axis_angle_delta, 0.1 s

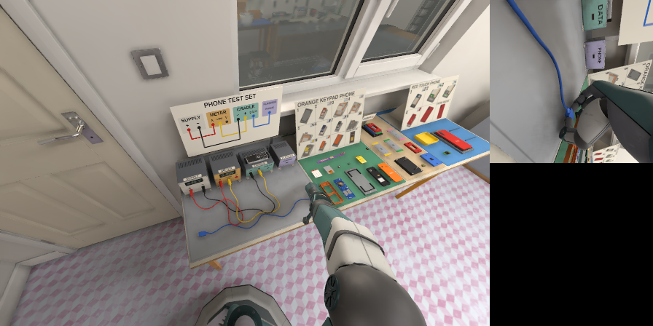R 84 703 1, 50 43 -76, -65 76 0, 6, tips 17 31 106, 18 61 108, 7 44 74. Base. Head 113 52. Camera -90 242 696, -24 56 -79, 92 40 0

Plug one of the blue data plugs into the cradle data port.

position: 0.1 0.0 -0.2; rotation: -0.79 -0.59 -0.15 0.2; gripper: 0.0; thumb: 0.1 0.5 -0.3; index: 0.2 -0.6 -0.4; middle: 0.0 0.0 -0.2
base: 0.0 0.0 0.0
